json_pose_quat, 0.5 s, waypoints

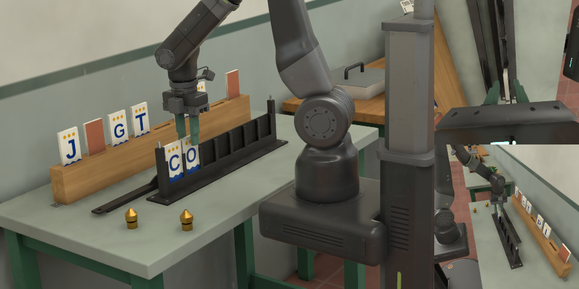R 415 61 122, 0 0 -100, -100 0 0, 30. Base. Camera -732 1320 671, 61 -73 -32, -78 -62 -7
{"arm": {"position": [0.415, 0.061, 0.122], "rotation": [0.000, 0.708, -0.706, -0.001], "gripper": 0.030}, "base": [0.000, 0.000, 0.000]}

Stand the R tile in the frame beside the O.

{"arm": {"position": [0.458, 0.066, 0.196], "rotation": [0.000, 0.797, -0.604, 0.000]}}
